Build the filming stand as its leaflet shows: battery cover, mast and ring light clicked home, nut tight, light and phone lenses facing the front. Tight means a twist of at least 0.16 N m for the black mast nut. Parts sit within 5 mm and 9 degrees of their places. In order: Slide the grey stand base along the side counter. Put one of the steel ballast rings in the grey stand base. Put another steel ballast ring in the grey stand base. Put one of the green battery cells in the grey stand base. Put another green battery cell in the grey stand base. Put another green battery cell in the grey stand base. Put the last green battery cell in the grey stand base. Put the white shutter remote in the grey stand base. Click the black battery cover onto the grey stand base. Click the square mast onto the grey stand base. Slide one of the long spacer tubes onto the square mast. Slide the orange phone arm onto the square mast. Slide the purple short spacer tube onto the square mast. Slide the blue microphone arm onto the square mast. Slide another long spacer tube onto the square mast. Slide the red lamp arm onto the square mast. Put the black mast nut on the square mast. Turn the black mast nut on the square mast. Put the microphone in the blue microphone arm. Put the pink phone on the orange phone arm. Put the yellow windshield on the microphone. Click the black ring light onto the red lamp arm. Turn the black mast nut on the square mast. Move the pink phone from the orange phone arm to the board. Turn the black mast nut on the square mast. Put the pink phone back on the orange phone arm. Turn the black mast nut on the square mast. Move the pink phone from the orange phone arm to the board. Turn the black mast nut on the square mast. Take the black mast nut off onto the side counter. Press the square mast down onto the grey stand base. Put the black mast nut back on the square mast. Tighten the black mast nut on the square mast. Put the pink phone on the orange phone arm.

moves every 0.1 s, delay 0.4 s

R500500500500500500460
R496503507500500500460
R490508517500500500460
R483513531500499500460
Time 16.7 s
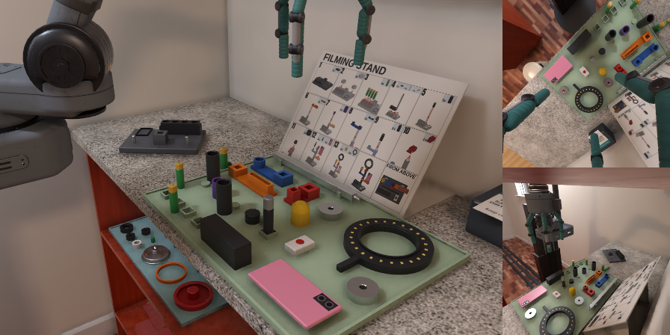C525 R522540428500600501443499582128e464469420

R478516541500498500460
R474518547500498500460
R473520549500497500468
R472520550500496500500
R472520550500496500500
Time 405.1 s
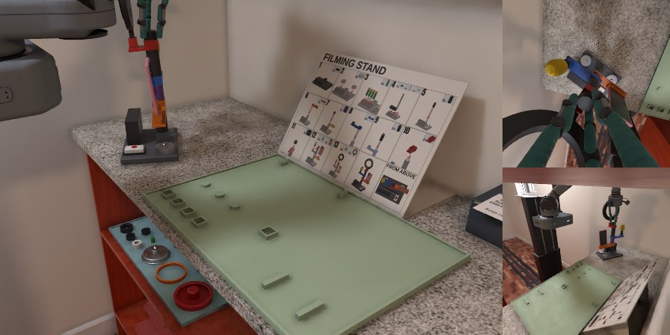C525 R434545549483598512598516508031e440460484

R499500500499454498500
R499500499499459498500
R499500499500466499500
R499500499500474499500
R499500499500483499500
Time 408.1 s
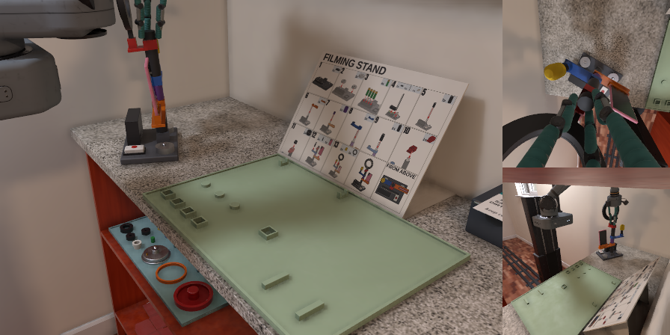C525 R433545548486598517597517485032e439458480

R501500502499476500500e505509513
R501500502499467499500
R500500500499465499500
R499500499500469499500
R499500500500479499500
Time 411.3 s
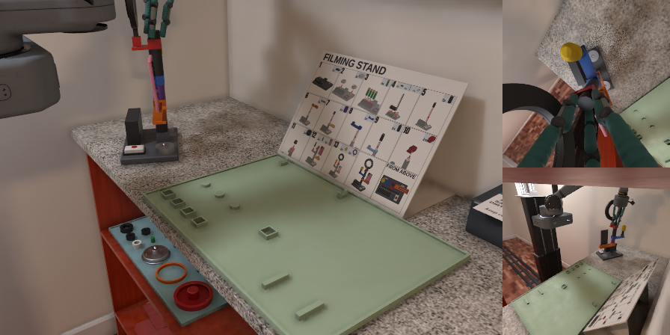C525 R435545552479598500586519547031e442465495

hold
R500499499
hold
hold
hold
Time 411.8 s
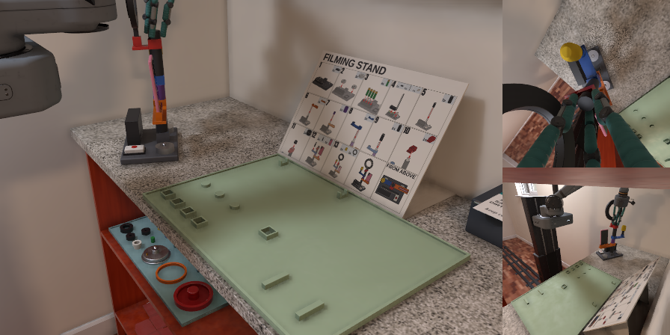C525 R435545552478598499586519547037e442465495

hold
hold
R498498499499505498500
R497495497498511496500
R495491496498513495500
R495490495498514495500
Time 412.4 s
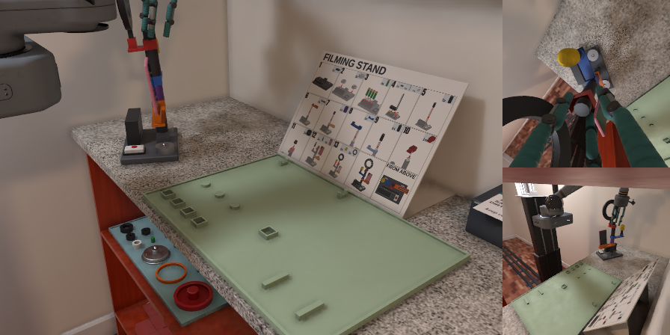C525 R435545552479598499586519547051e442465495

R495493494497515495500
R496496495497514496500
R497498498498508497500
hold
hold
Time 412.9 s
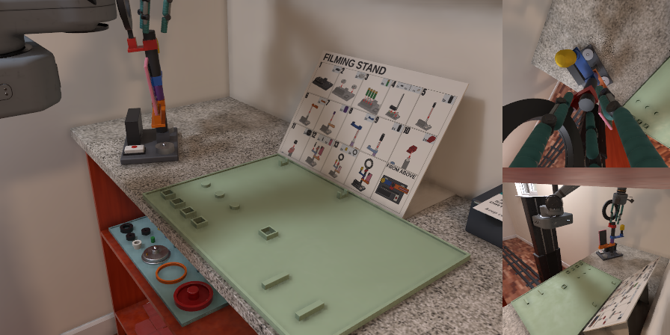C525 R433541550486599500595514527051e438461492

R501500500500500500460
R501500499500500500460
R500500499500500500460
R500500500500500500460
R500500501500500500462
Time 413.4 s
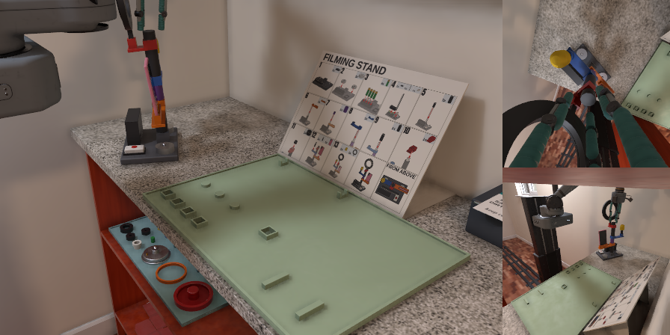C525 R432540549489599499598511517051e436460492

hold
hold
hold
hold
hold
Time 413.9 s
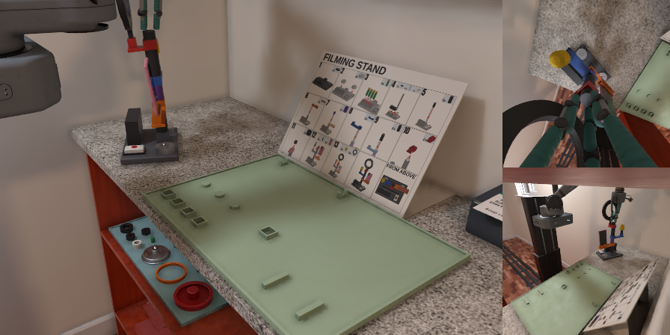C525 R433540549489599499598511517017e436460492

R500501500
R500503500
R500505499
R500505499
R500504500
